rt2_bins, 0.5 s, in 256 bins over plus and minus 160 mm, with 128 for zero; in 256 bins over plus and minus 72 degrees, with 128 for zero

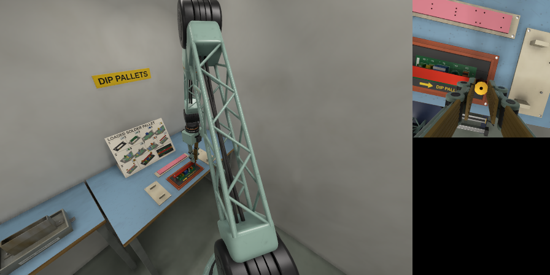R 623 -389 91, 0 0 -100, 9 -100 0, 24. Base. Camera 38 144 803, 55 -62 -56, -75 -66 0

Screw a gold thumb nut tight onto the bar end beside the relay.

0 128 128 128 128 128 47 227 128 128 128
